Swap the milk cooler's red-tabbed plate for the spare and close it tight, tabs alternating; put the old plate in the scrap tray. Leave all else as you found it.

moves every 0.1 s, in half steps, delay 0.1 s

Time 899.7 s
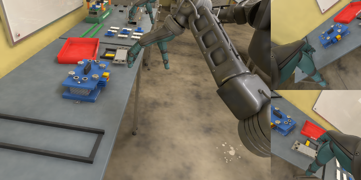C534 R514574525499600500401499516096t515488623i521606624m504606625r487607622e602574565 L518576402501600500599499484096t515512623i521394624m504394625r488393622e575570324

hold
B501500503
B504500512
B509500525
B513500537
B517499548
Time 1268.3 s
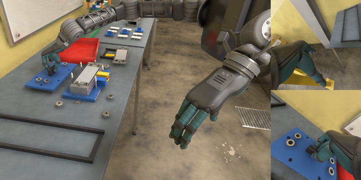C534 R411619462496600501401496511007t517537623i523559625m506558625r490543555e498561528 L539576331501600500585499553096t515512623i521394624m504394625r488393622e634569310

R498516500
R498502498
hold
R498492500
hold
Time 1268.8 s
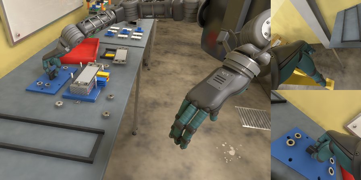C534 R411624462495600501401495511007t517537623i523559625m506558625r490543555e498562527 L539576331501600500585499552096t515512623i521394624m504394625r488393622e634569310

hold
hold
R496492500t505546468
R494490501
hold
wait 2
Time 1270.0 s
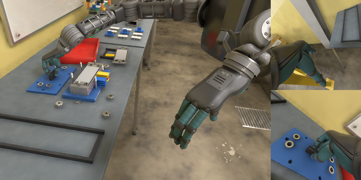C534 R411624462495600501401495511010t516535624i525560625m506559625r490543555e498562527 L539576331501600500585499553096t515512623i521394624m504394625r488393622e634569310

Rt500487500i499514500m500513500r500498504
Rt499486500i499509500m500510500r500497506
Rt499491501i500505500r500497507
Rt499498500r500499506
Rr500500505
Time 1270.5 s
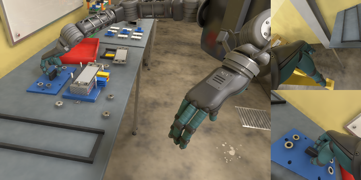C534 R410623462495600501401495511036t515521624i523571625m506571625r490540561e498562527 L539576331501600500585499552096t515512623i521394624m504394625r488393622e634569310

Rt500502500
hold
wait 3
R502502500
hold
hold
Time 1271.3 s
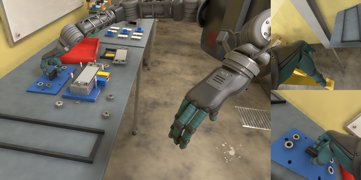C534 R411623462495600501401495511034t515522624i524571625m506571625r490540566e498562527 L539576331501600500585499553096t515512623i521394624m504394625r488393622e634569310

hold
R502476500t500487500i500513500m500513500
R504450500t500475500i500525500m500524500
R514428496500502498500m500523500
R532422494
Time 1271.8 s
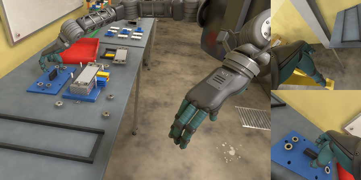C534 R412617462495600501401495511067t515506625i524589626m507588626r490540566e498561528 L539576331501600500585499552096t515512623i521394624m504394625r488393622e634569310

R557436489500502498500
R579458487500502496500m500501500
R591480483
R595492483500502496500
R597500482500502496500e513492523
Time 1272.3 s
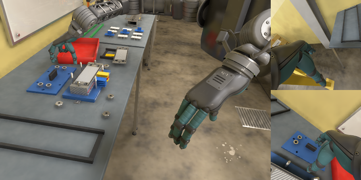C534 R430604458497600500401497513084t515497624i524596625m507597625r490540566e501557535 L539576331501600500585499552096t515512623i521394624m504394625r488393622e634569310

R593502483500502496500e510492517
R583502484e508494513
R569502488502502496500
R547502492
R528504495
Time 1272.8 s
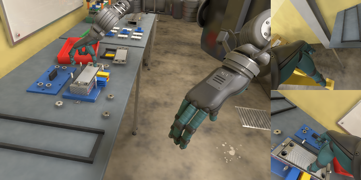C534 R451604455499600500401499515084t515497624i524596625m507597625r490540566e504555539 L539576331501600500585499553096t515512623i521394624m504394625r488393622e634569310

R512504497
R504502500
hold
hold
R500518498500500502500
R500538496500500504500
